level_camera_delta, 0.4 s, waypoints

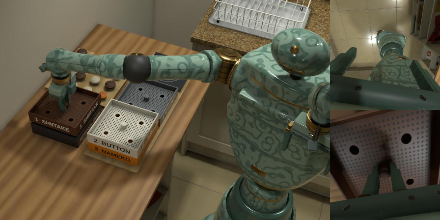R -307 1227 1235, 0 100 0, 35 0 94, 21. L 411 950 790, 0 100 0, -79 0 62, 110. Base. Camera 1327, 3 71 71, 100 -5 0

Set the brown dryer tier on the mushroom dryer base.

R501509500500500500492 L500500500 B500500500
